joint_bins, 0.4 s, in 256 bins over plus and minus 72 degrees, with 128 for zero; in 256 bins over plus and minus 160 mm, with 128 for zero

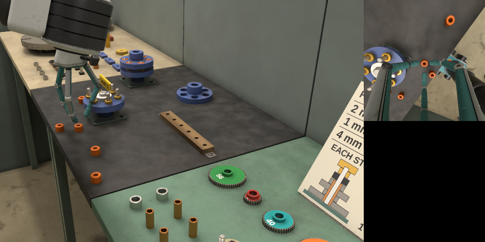R joints 76 35 -98 128 70 -85 -85, 415 -39 51, 0 0 -100, -100 0 0, 35, tips 0 -24 199, 21 12 199, -21 12 200. Torso joints 436. Base. Camera 178 -1050 524, 44 78 -44, 88 -48 1

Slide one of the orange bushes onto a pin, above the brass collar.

123 127 124 124 121 131 127 51 128 128 128 128 128 128 128 128 128 128 128 128 128
